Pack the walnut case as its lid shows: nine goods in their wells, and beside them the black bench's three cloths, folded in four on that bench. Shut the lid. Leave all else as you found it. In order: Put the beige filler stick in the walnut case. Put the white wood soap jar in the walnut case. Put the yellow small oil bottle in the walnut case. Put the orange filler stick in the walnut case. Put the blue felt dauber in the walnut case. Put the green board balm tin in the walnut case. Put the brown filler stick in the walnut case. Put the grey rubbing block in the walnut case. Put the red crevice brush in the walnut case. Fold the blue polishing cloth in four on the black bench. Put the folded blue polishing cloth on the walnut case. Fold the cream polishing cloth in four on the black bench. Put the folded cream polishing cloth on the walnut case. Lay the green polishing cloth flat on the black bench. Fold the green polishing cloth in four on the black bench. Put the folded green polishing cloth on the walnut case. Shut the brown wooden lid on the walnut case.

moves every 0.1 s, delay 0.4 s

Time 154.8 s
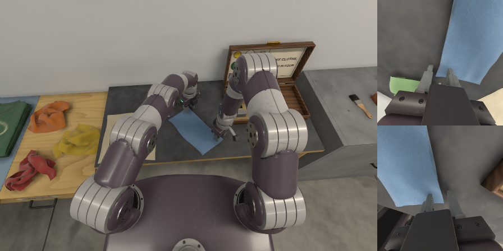C560 R539705349500600499574500567036e541578331 L500704391500600499426499433035e480610335 E500560

R499492498
L499499499499500500500
hold
hold
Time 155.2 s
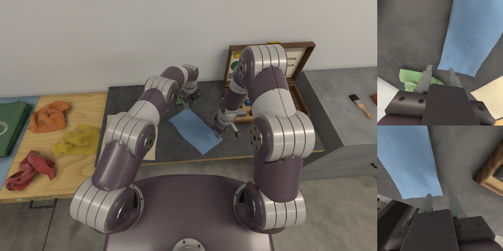C560 R538694348501600500574499567040e540568326 L500693391500600501426500433039e480599334 E500560

hold
L500498498
R500498498
hold
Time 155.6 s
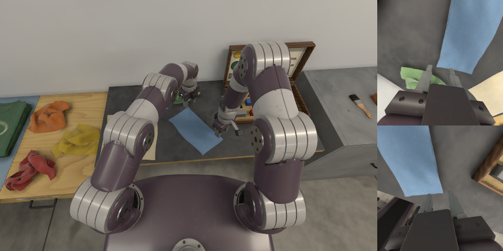C560 R538693348501600499574500567040e540569326 L500692390500600500426500433039e479599334 E500560

hold
hold
R500499502500496501500 L497498495500497499504
R501499505501492501505 L494498490500492499500
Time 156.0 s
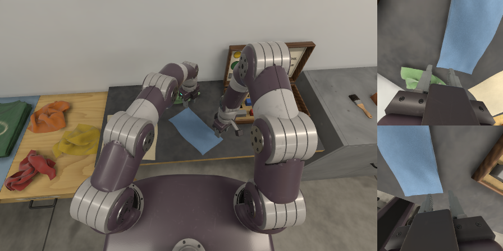C560 R539693348501600500574500567040e540568326 L500692390500600500426500433039e480599334 E500560

R502498507501488501500 L491498486499488499500
R502497509501486501500 L489498484498486498500
R502497510502484501500 L488497482498484498500
R501498511502483502500 L489498481499483499500
